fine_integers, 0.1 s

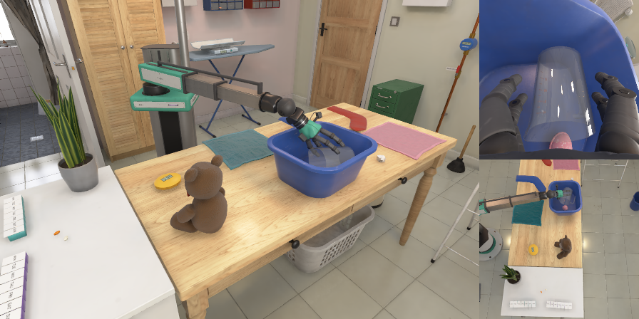R 624 900 66, 12 73 -67, 76 37 54, 116, tips 19 -66 147, 18 65 148, -18 65 148, -18 -65 148. Camera 1659 624 614, -86 -7 -50, -8 100 -1
62448,90018,6574,-11853,-23958,-11330,11565,1851,-6643,14714,1842,6521,14786,-1842,6500,14760,-1842,-6475,14766

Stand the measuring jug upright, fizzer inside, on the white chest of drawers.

63214,90359,5312,-12887,-24893,-11123,11984,1850,-6789,14632,1842,6812,14619,-1842,6758,14592,-1842,-6804,14599
